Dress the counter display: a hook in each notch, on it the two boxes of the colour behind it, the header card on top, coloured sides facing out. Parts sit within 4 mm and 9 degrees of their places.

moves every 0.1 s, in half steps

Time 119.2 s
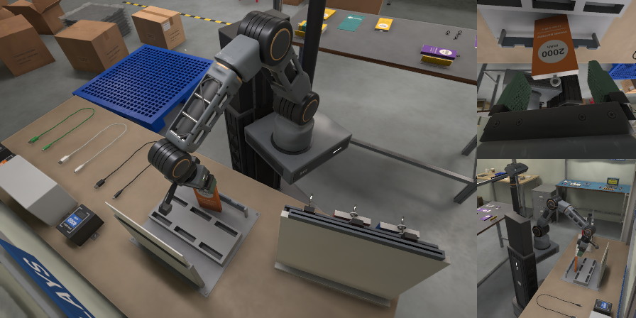C550 R457650357511594532405500533086e508567395

R500502500
hold
hold
R506506506
R510514510500498500500
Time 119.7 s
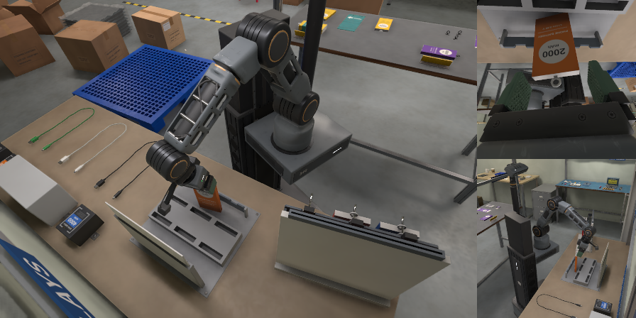C550 R458651358512594532406500534086e507568395

R509524508
R506530506
R504530502
R501524502500500500497
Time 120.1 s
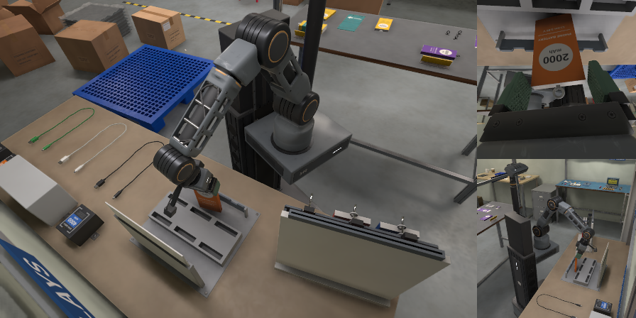C550 R459656359512594532406500533086e507568394

R500514500500498500496
hold
hold
hold
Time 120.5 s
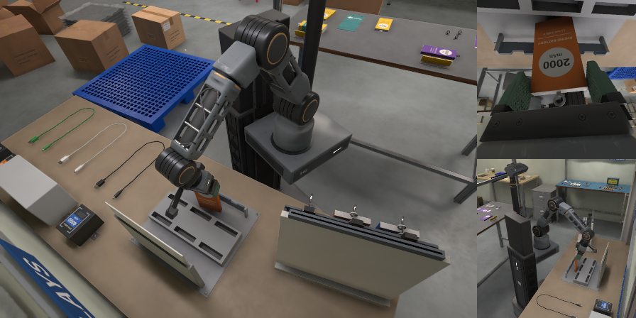C550 R459658359511594532405500533082e506568393

R500500500500500500497
hold
R500500500500500500497
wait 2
R500498500
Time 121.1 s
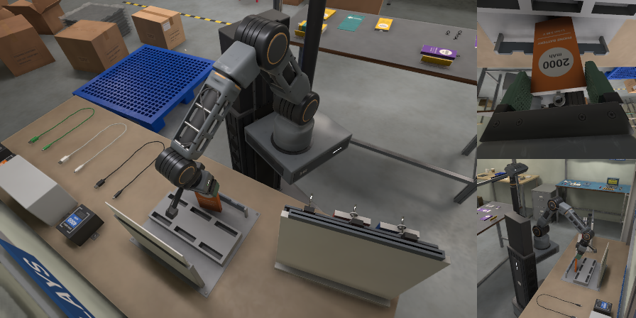C550 R459658359511594532405500533077e506568393

R500486500
R500472500
R500456500
R499446498
